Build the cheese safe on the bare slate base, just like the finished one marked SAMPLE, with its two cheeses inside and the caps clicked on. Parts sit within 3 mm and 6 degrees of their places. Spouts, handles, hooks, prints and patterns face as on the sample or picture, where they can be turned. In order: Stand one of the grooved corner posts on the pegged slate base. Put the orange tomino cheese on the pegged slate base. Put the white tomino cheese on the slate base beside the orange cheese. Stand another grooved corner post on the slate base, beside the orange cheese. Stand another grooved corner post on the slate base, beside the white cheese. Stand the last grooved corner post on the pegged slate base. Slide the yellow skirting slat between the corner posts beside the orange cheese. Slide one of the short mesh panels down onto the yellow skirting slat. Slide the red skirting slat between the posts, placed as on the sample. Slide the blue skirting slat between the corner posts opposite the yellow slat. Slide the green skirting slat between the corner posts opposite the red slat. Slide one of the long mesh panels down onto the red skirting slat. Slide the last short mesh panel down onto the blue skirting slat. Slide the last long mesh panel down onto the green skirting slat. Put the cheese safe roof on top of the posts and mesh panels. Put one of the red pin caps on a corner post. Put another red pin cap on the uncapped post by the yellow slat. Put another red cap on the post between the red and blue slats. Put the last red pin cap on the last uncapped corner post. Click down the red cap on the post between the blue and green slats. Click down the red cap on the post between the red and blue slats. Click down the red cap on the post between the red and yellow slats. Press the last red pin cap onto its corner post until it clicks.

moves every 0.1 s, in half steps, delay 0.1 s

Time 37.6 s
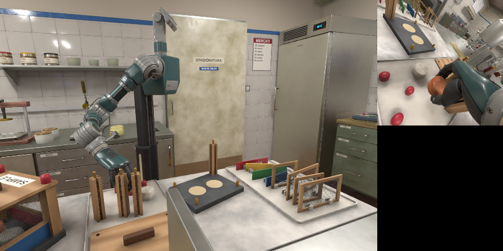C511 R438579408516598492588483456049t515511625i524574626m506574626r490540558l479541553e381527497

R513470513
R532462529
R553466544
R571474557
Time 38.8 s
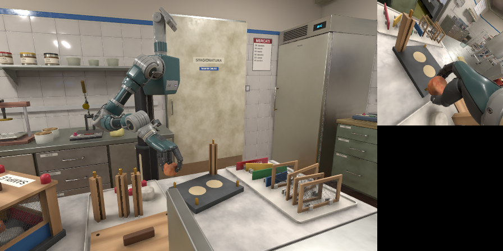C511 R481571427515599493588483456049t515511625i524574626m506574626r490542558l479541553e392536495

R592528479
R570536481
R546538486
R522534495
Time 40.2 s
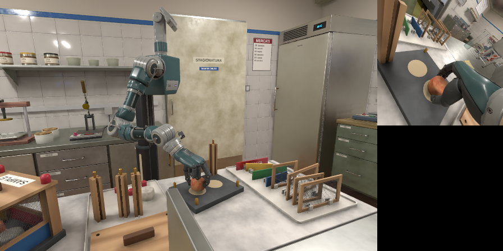C511 R503583421516599493588483456048t516511624i524574626m506574626r490542557l478541552e411544487

hold
hold
R499504502
R498510503
R498510503
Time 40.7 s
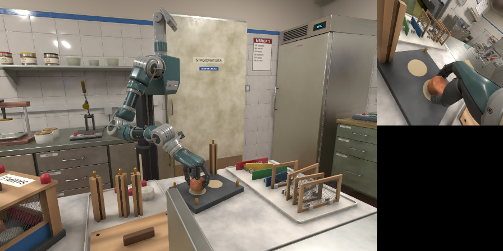C511 R503583421516599493588483456048t516511624i524574626m506574626r490542557l478541552e411544487

R499508502t500506500m500496499
R499504502t500502500i500499500m500499500
R501502503t500499500i500501500m500501500
Rt500499500i500502500m500502500
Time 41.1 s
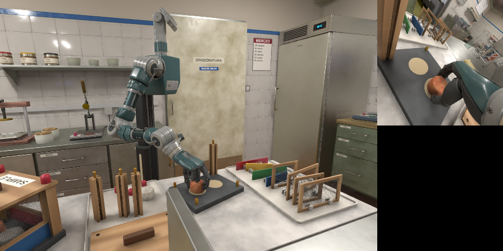C511 R502586421516599493588483456049t516511624i524574626m506574626r490542557l478541552e411544488

Rt500498500i500502500m500502500
Rt500498500i500503500m500503500
Rt500495500i500507500m500507500r500500501l500500501
Rt500495500i500510500m500511500r500500503l500500503
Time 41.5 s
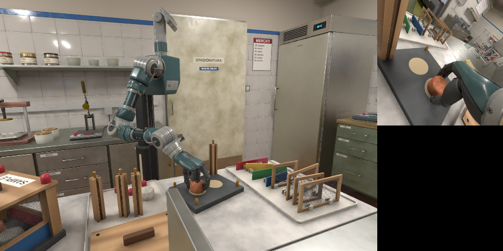C511 R503586421516598493588483456054t516508624i524577626m506577626r490542557l478541552e411544488

Rt500498500m500508500r500499504l500499503
Rt499501500l501497504
R499496502t499502500l501498503
R499482502r500500502l501499503
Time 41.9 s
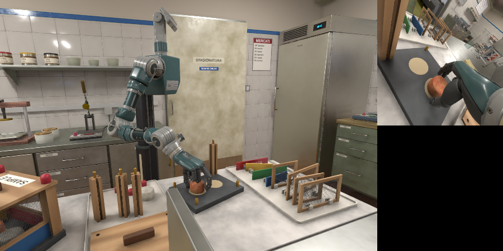C511 R503586421516599493588483456067t515505624i524586626m506586626r490541561l478540555e411544488

R498468503t500499500i500503500m500503500
R496460502r500500502l500500502
R490462501500502500500r499500502
R469470500501504503500
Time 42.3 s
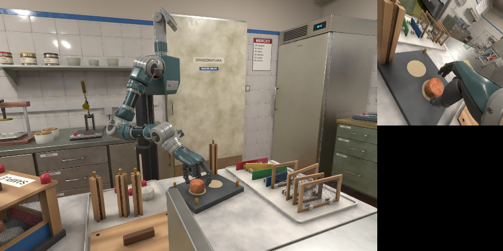C511 R502580421516598493588483456069t515505624i524589626m506588626r490541563l479539558e410544487

R447480498501508505500r500500502e469492512
R425488497503512507500r500499501e460488520
R407492495505516508500e451484524
R398496494505516510500r500499501e448480525
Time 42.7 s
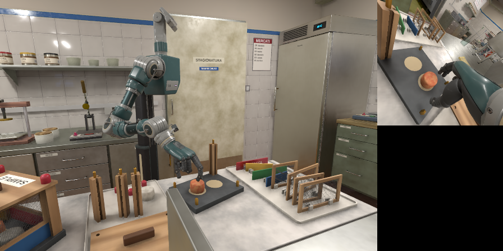C511 R492576420512599493586486450070t515505624i524589626m506589626r490541565l479538559e404542489

R398500494507518511500
R401502494508518510500
R405506494506516509500
R419512495505512508500
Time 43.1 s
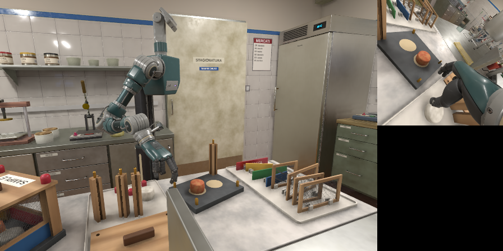C511 R469576418505600497579495439070t515505624i524589626m506589626r490540566l479538559e394537495

R438516498503510507500
R466516498
R487518499
R497512501
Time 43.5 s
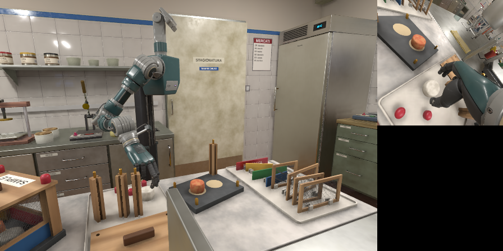C511 R455579417501600499575499433070t515505624i524589626m506589626r490540566l479538559e388534499

hold
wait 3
R503500502
hold
hold
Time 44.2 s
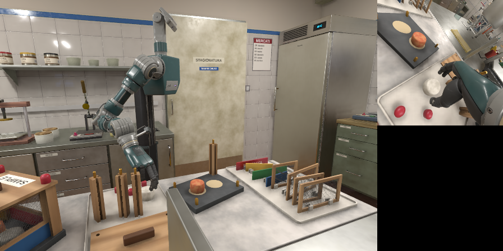C511 R455580417500600499575499434070t515505624i524589626m506589626r490540566l479538559e388535499

hold
R503512502
R503526502
R502536501
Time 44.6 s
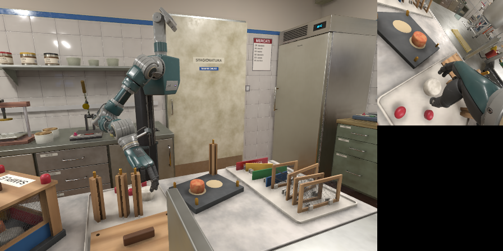C511 R455582417500600499575499434070t515505624i524589626m506589626r490540566l479538559e389535499

R502538501
R502530501
R501520503
hold
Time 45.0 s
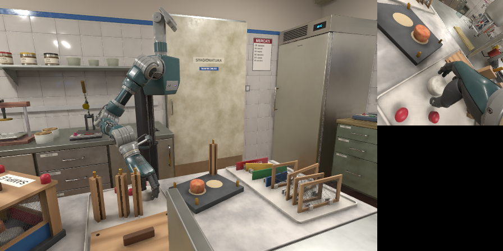C511 R455589417500600499575499434070t515505624i524589626m506589626r490540566l479538559e390536500

hold
hold
R502500501t500505500i500497500m500495500
hold
Rt500505500i500497500m500495500
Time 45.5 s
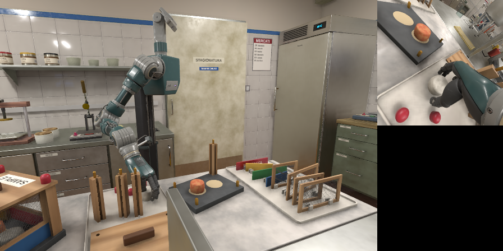C511 R455590417500600499575499434066t515507624i524588626m506587626r490540566l479538559e391537500

Rt500505500i500497500m500495500
Rt500505500i500496500m500495500
Rm500495500
Rt500504500i500496500m500494500
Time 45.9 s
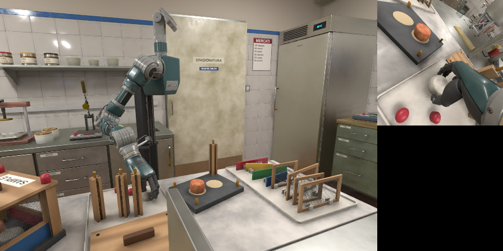C511 R455590417500600499575499434056t515512624i524585626m506581626r490540566l479538559e391537500

Rt500499500i500496500m500499500
Ri500496499
Ri500495500
Ri500495500
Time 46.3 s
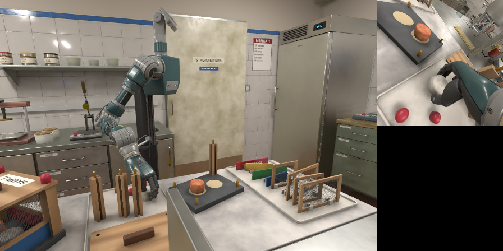C511 R455590417500600499575499434053t515512624i524580626m506579626r490540566l479538559e391537500

Rt500504500i500499500m500497499r500500499l500501500
Rt500509500i499498500m500495499r500500497l500501498
Rl501500497
R501492503t501509499i500497499r500500497l501501497
R501478503i500496499m500496499r500500497l501501498
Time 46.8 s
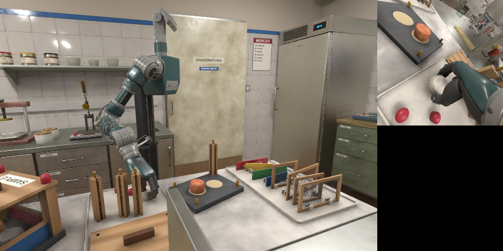C511 R455590417500600499575499434051t515513625i523579626m506578625r490540564l479539557e391537500

R502464501r500500497l500500498
R502454501t500507499m500495499r500500497l500500498
R502456501
R502466501
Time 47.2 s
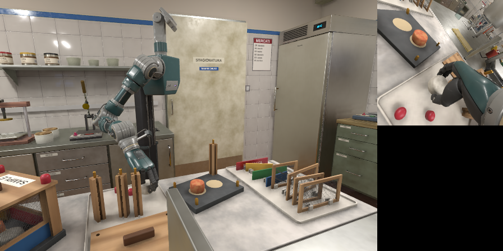C511 R455582417500600499575499434050t515513624i524578625m506578625r490540560l479540554e389535499

R501480503m500496499r500501498l500501498
hold
hold
Rr500501499
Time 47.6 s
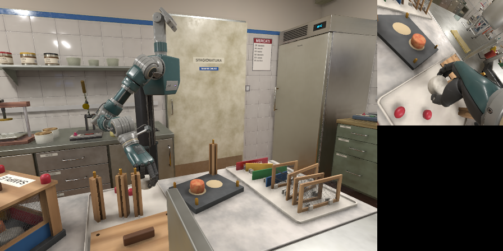C511 R455579417500600499575499434050t515513624i524578625m506578625r490541558l478541552e388534499

hold
R503490502
R508476502
R524466507
R548464513
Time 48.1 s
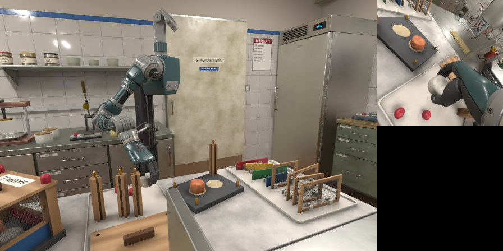C511 R456577417500600499575499434050t515513624i524578625m506578625r490541558l478541552e388534498

R573468518e535520477
R590478522
R601488526
R603496527
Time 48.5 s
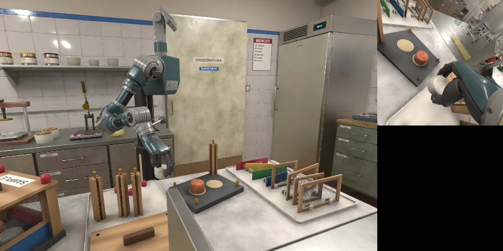C511 R472570421500600499575499434050t515513624i524578625m506578625r490541558l478541552e394537494

R600500528
R600504528501500498500
R600506528
R598510527
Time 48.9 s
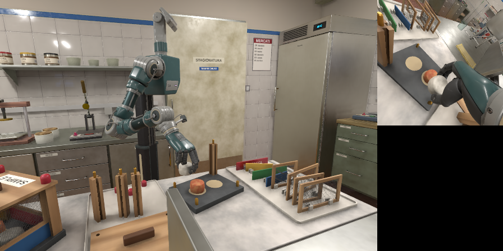C511 R494571427501600500575500434050t515513624i524578625m506578625r490541558l478541552e408544488

R596516527
R591526527
R575534522
R551538517
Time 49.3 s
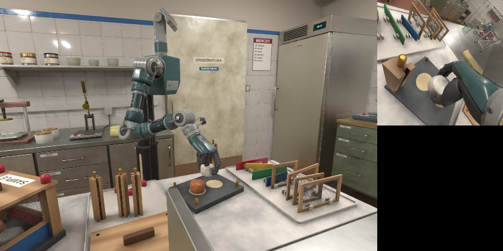C511 R515576432501600500575500434050t515513624i524578625m506578625r490541558l478541552e425548487

R529536510
R510530506
R501516503
R498506503
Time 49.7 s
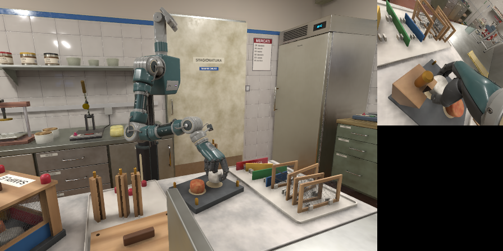C511 R520583434501600500575500433050t515513624i524578625m506578625r490541558l478541552e431550489

hold
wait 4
R496498502
hold
hold
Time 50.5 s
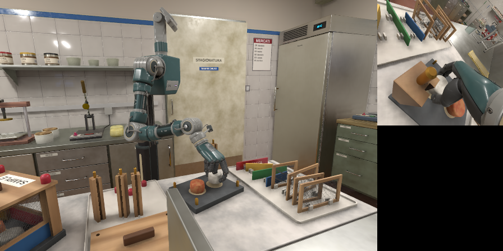C511 R520584434501600500575499434050t515513624i524578625m506578625r490541558l478541552e430550489

hold
R498504503
R496510502
R498512503
R498508503t499506500i500497500m500497500r500501500
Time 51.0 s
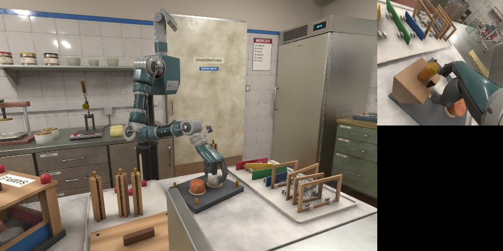C511 R520585434501600500575499434050t515513624i524578625m506578625r490541558l478541552e430550490

R498506503t500502500i500499500m500499500
Rt500499500i500501500m500501500r500499500
Ri500502500m500501500r500499500
Rt500498500i500502500m500502500
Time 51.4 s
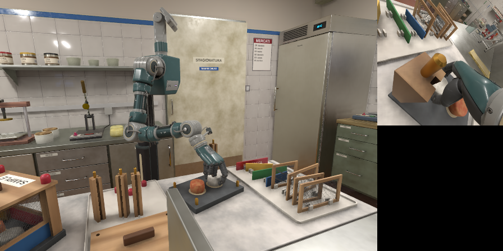C511 R520586434501600500575499434051t515512624i524578625m506578626r490542558l478541552e429550490

Rt500497500i500503500m500503500
Rt500494500i500506500m500507500r500500501l500500501
Rt500496500i500506500m500507500r500499504
Rl501499505
R501496503
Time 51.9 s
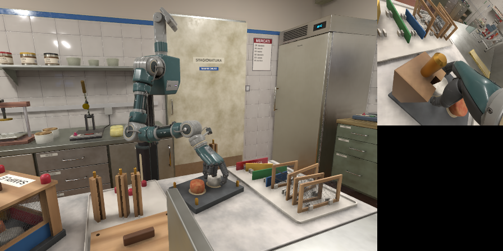C511 R520586434501600500575499434065t515507624i524586625m506586625r491540560l478541553e429550490

R501482503r500500502l500500503
R499462502t500504500i500497500m500497500r500500505l500499504
R492436498500502500500t500510500i500491500m500491500l500499503
R483420494500506500500t500512500i500488500m500488500
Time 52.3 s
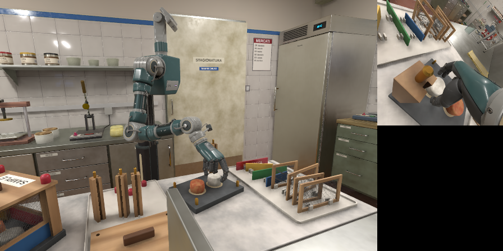C511 R520581434501600500575499433062t515508624i524585625m506585626r491540565l479539559e430550489

R459416482500518500500t500504500i499498500m500498499r499500500
R438422472500528500500i500499500m500499500r499500500
R421434461499532502500t500503500i500497500m500497500
R412448456499534502500t500503500i500497500m500496500
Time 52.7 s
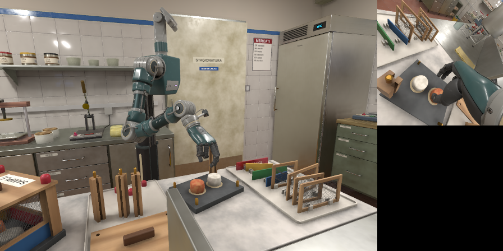C511 R510564428501600500564499423049t515515624i524579625m506579625r490540566l479539560e428549486

R409458454500534500500t500501500m500498500
R407464453500534500500t500501500i500499500m500499500
R404470454499534502500t500505499i500497499m500497499r500500498l500500499
R402474453499534502500t500501500i500499500m500499500r501500500l501500500
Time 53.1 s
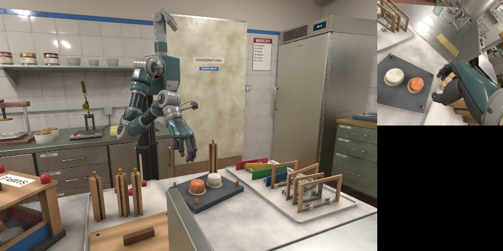C511 R490556418501600500542499409043t515518624i524575625m506575625r490540566l479539560e422547485

R402476453499536502500t500505500i500497500m500497500r500500499l500500499
R402478453499536502500t500499501i500501501m500501501r500500501l500500501
R402480453500534500500t500499500
R402480453500534500500i500501500
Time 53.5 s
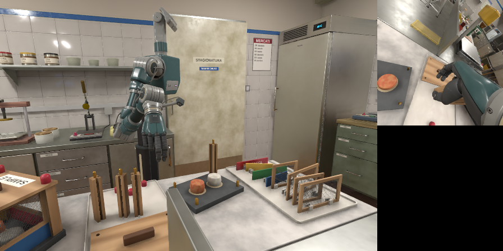C511 R468551407501600499517499401038t515521625i524574626m506574625r490540566l478539559e418546485

R404482454499532502500
R409486454499530502500
R425492462499522502500
R442498472499512502500
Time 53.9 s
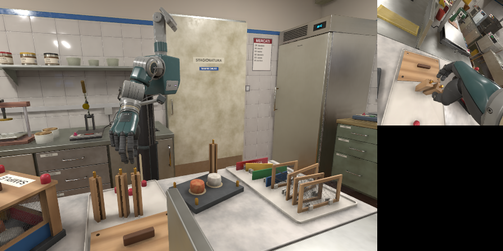C511 R448548396501600500494500400040t515519624i524574625m506574626r490540566l478539560e415544483

R464506485
R484512495
hold
R501502503
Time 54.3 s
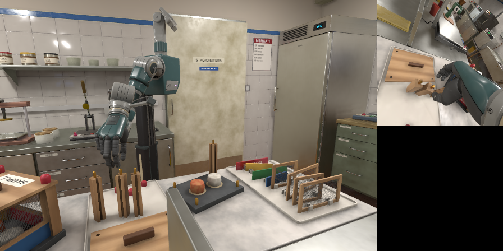C511 R442549393500600499491499400040t515519624i524574625m506574626r490540566l478539560e413543482

hold
hold
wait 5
R502512501500502500500
R502528501501502498500
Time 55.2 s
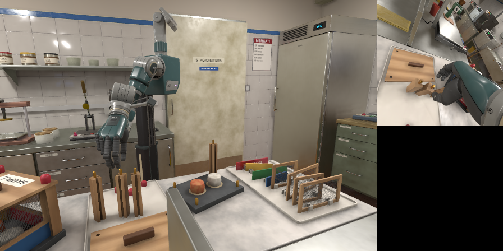C511 R442550393500600499491499400040t515519624i524574625m506574626r490540566l478539560e413543483

R501542503
R500548504
R500548504
R501540503
